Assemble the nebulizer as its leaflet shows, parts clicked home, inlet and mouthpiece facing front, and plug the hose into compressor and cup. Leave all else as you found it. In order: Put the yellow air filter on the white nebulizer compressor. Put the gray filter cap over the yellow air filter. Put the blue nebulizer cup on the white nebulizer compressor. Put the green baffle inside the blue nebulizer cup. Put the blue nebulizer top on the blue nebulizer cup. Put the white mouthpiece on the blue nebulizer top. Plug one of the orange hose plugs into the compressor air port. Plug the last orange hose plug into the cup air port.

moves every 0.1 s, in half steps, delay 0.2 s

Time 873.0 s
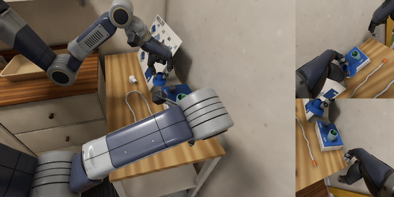C544 R535600317500600499559501581055t515512624i524582625m506582626r490540566l478539560e454580278 L516584368499600500400499492011t516467624i524438626m503443624r490457556l478458551e428574372

L552532471t503468483i495530487m503502499
L528528483t504471485i495534485m502496504
L510518493
Lt501472485i494534485m501495504
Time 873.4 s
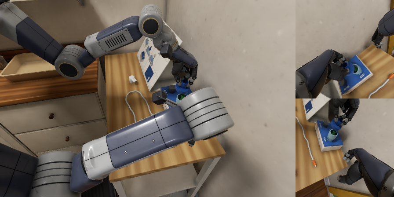C544 R535600317500600499559501581055t515512624i524582625m506582626r490540566l478539560e454580278 L531589362499600501400499492002t518461622i525432627m505455618r490457556l478458551e435569369

hold
Lt500471485i495533486m501493505
L496504501497500499500
L493506504485500492500i495533486m501491505
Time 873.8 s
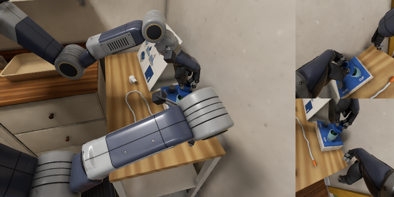C544 R534600317500600499559501581055t515512624i524582625m506582626r490540566l478539560e454580278 L532590361500600500400500492003t519461622i524432627m505455618r490457556l478458551e434569369

L488506508470500486500
L485506511465500484500t499471485i495534485m501490506
L485506511470500484500i492535484m501492505
L491504505480500492500i491533485
